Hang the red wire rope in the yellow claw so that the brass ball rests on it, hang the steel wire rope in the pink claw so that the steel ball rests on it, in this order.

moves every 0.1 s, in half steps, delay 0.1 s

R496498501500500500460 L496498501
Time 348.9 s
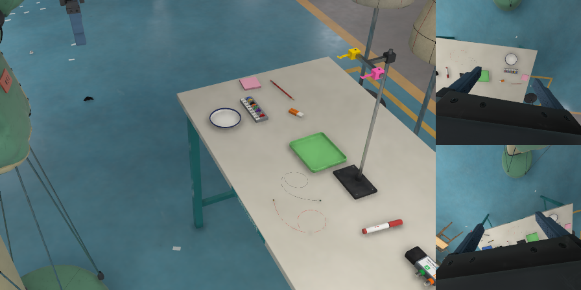C541 R425626496500600500473500596110e386578375 L480653622500600500473500596110e386624702

R499502492500502500460
R505510479502506498460
R512522462504514497460
R519534442508520497460
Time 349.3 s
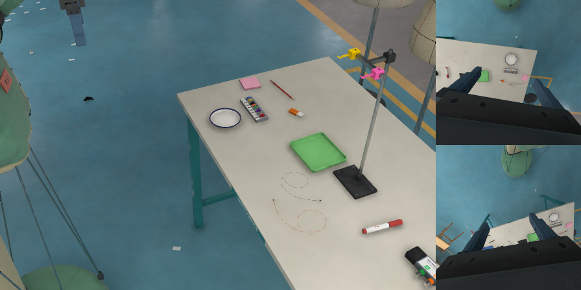C541 R426627494500600500474500597085e386580373 L480653622500600500473500596110e386624702

R525544427510524496460
R533554416509528494477
R539560415509532494500
R538560421509530494500
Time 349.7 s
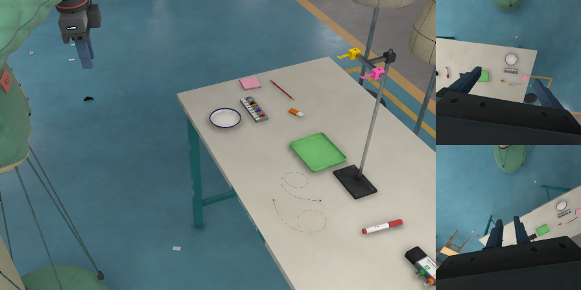C541 R433638478504600507494493600024e386601359 L480653622500600500473500596110e386624702

R538558431510528496500
R539558439510528496500
R538556447510528496500
R539558455508526497500
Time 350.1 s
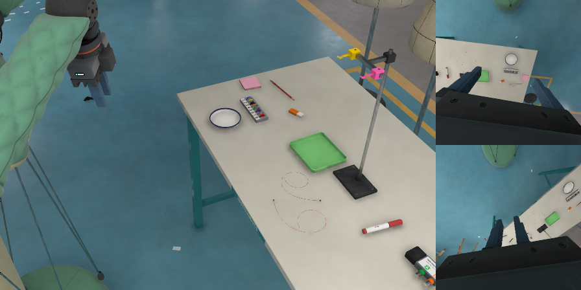C541 R441650463509599514514485598024e391636348 L481653622500600500473500596110e386624702

R540560461508524497500
R543562463508524497500e524650512
R551574466508526497500e506638513
R560584472510530498500e495620517
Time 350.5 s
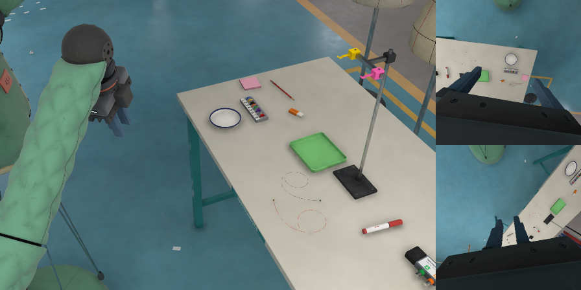C541 R451663455513597519530478593024e400675348 L481653622500600500473500596110e386624703

R565588486510530498500
R565588500510528498500
R567590516508528499500e495544509
R567586528508528501500e506526509
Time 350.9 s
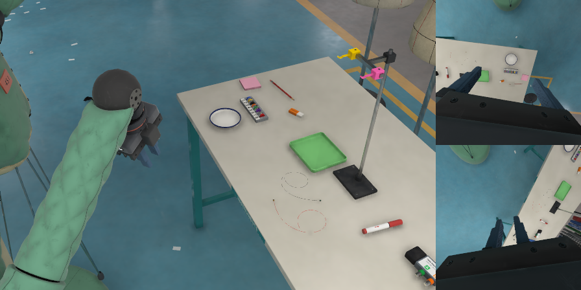C541 R465682453518596523548471583024e398698352 L480653622500600500473500596110e386624703

R565582538508526501500
R562580547508524501500
R561580553508524501500e533480507
R560576557506524501500e549492517
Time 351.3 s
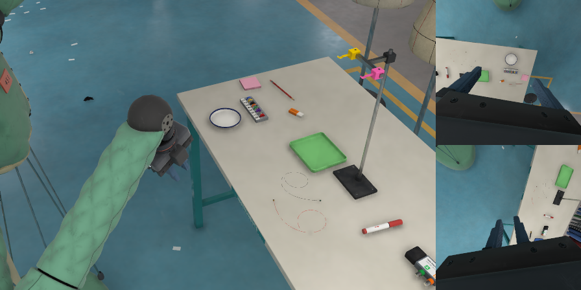C541 R479700461520595525563468571024e400701354 L481653622500600500473500596110e386624703

R558576562507522503500
R555572564505520503500
R553572569505518503500
R552570571503518504500
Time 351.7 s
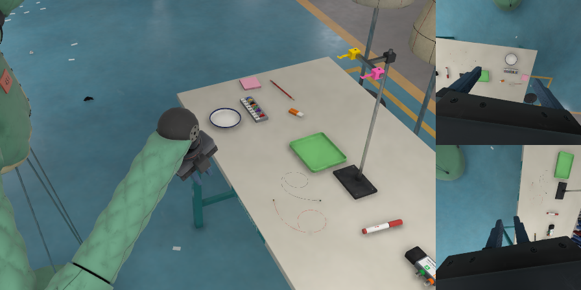C541 R491716473521594526574467559024e411706360 L481653622500600500473500596110e386624702

R550570573501516506500
R550572575499514506500e561592594
R548570573499514506500e555580594
R546570572497514507500e553570593
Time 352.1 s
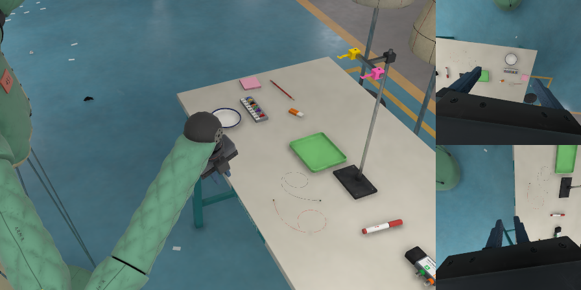C541 R503732488519595524581471551024e423724377 L481653622500600500473500596110e386624703

R548572571497512507500e551562595
R548574571495510509500
R545572568493508509500
R545576570493508509500
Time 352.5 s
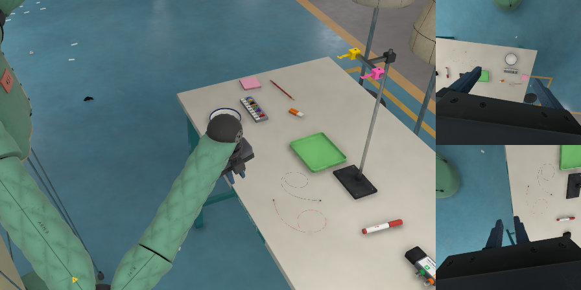C541 R512745501516597521586476545024e433736394 L480653622500600500473500596110e386624702

R545576568491508507500
R547578565489508508500e540536599
R546578562489506508500e538532599
R544582560489506510500e538526597
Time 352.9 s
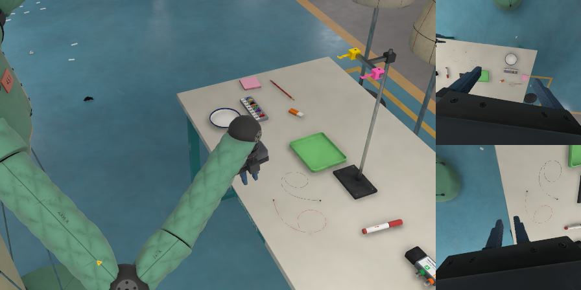C541 R523764517509599513590486541024e442743412 L480653622500600500473500596110e386624703

R545582554489506508500e537516593
R546584549487504508500e535512596
R546586545487504506500e534510598
R543588542489504506500e529508595
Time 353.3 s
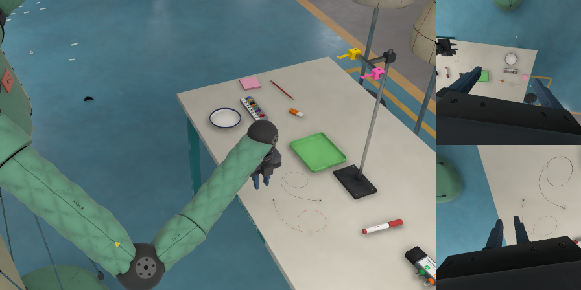C541 R533782528502600504592496539024e448747429 L480653622500600500473500596110e386624703

R540580534492502503500e523506581
R537570527e517506568
R529554516
R520540511
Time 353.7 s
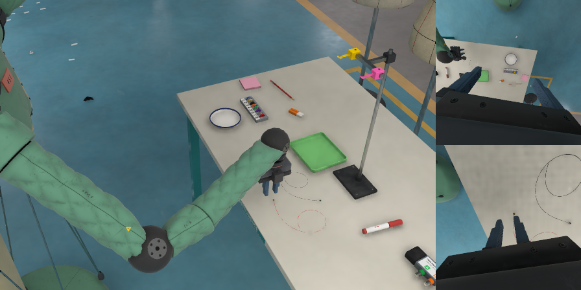C541 R542798535499600500593501538024e453749444 L480653623500600500473500596110e386624703

R513524504
R506512501
hold
hold
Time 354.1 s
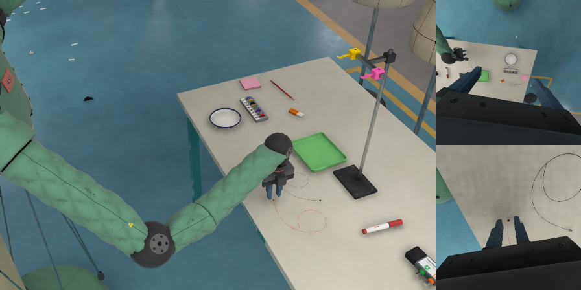C541 R544803537500600500593500538024e453750448 L480653623500600500473500596110e385624703

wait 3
R497496496
R497494494
hold
hold
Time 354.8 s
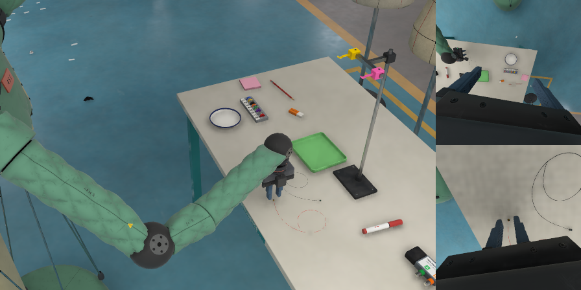C541 R544803536500600500593500538024e453750447 L480653623500600500473500596110e385624703

hold
R498498498
R499502496
R501504492
R502506489
R500506490
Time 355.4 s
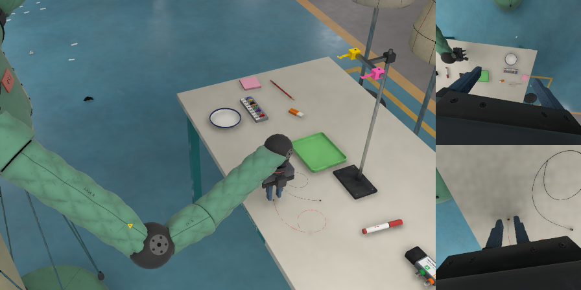C541 R544804536500600500593500538024e453750447 L480653623500600500473500596110e385624703

R499506492
R499506494
R499506496
R500506498
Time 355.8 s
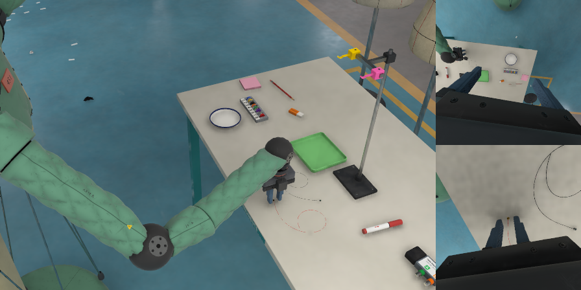C541 R545806534500600500593500538024e453750446 L480653623500600500473500596110e385624703

R500504498
R499504496
R499504496
R499506496
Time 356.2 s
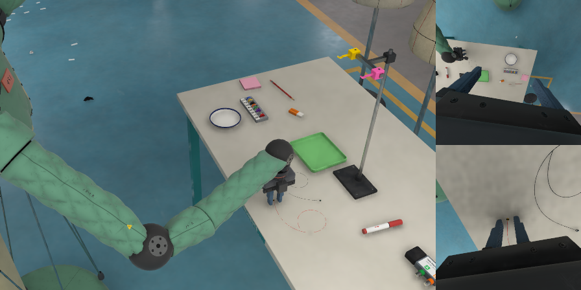C541 R545808534500600500593500538024e453750446 L480653623500600500473500596110e385624703

R498496498
hold
hold
hold
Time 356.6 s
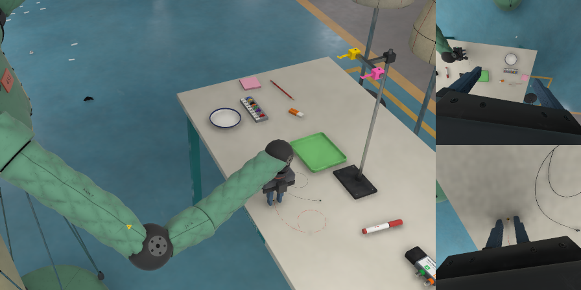C541 R545808534500600500593500538024e453750446 L480653623500600500473500596110e386624703

hold
hold
R498494500
hold
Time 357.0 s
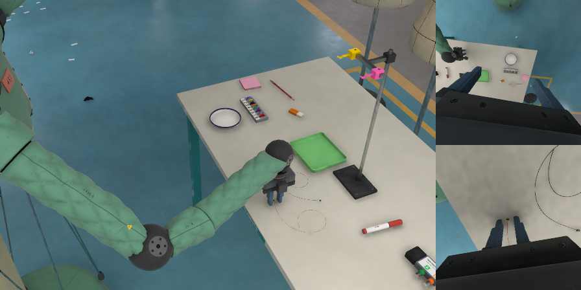C541 R545808534500600500593500538024e452750446 L480653623500600500473500596110e385624703

hold
R500498500
R500498502
R498500500
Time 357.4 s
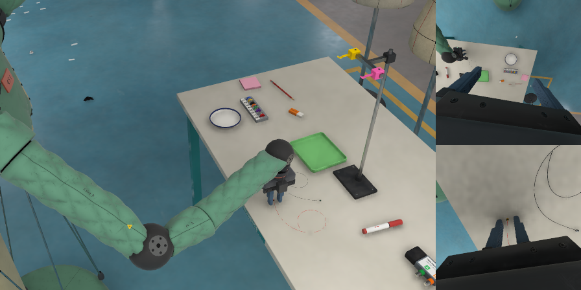C541 R545807534500600500593500538024e453750447 L480653623500600500473500596110e385624703

hold
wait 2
R498496498500500500493
hold
hold
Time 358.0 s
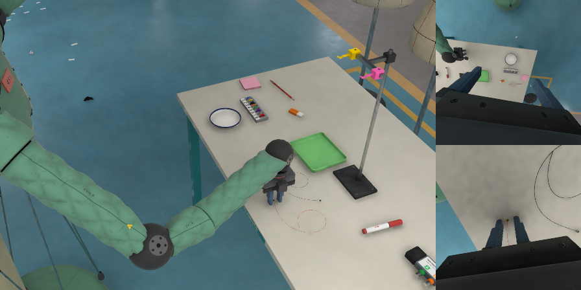C541 R545808534500600500593500538024e453750447 L480653623500600500473500596110e385624703

R500498498
R500498498500500500493
hold
R498496498500500500497
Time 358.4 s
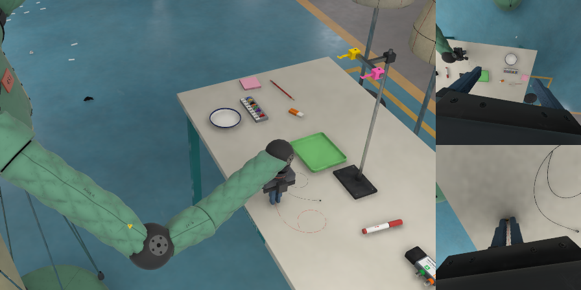C541 R545808534500600500593500538009e453750447 L480653623500600500473500596110e385624703

hold
R498498498500500500497
hold
hold
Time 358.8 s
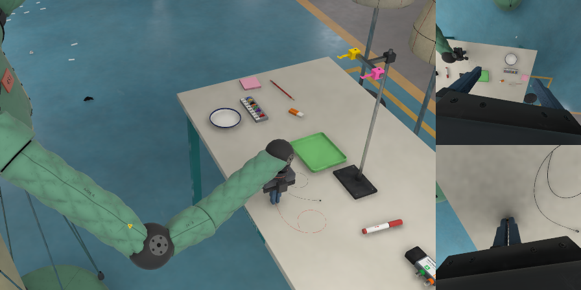C541 R545808534500600500593500538005e453750447 L480653623500600500473500596110e385624703

R498496498502500500504
hold
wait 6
R498498500
hold
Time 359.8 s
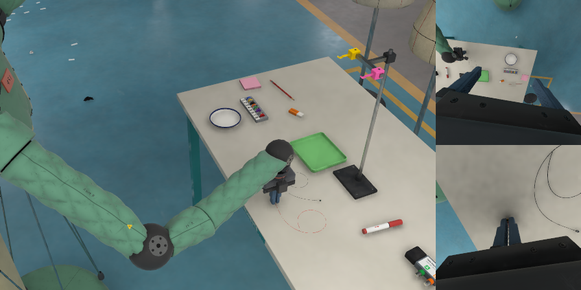C541 R545808534500600500593500538005e453750447 L480653623500600500473500596110e385624703

hold
hold
R498482498
R498462498500500498500
R500440498499494496500
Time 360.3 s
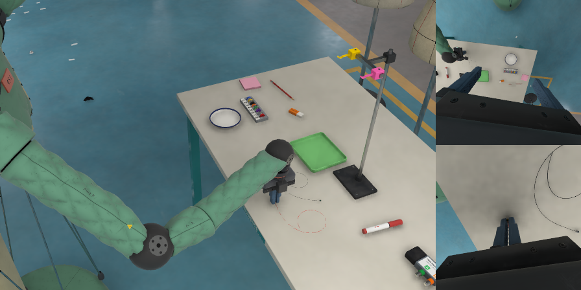C541 R545807534500600500593500538005e453750447 L480653623500600500473500596110e385624703

R500426498497486494500
R502412498496476490500e524470498
R506404499496470486500e526466496
R506402501494468485500e527462494
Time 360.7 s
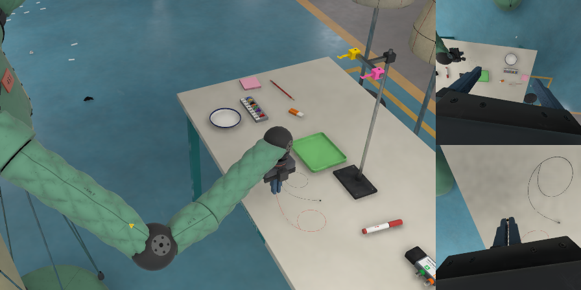C541 R546793534505600499589496546005e456745443 L480653623500600500473500596110e385624703

R506400501494466485500e529458493
R506400501494466485500e527458494
R508402501496466485500e525458494
R508402501496468485500
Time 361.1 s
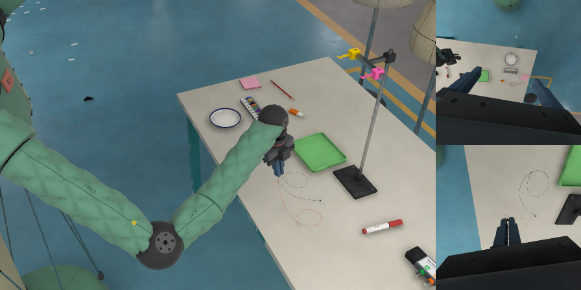C541 R547773535516599497574490566005e460737438 L480653623500600500473500596110e385624703

R511398502496466485500
R509398505496466485500
R511398506496466485500e527454502
R511400506494468485500e525458506
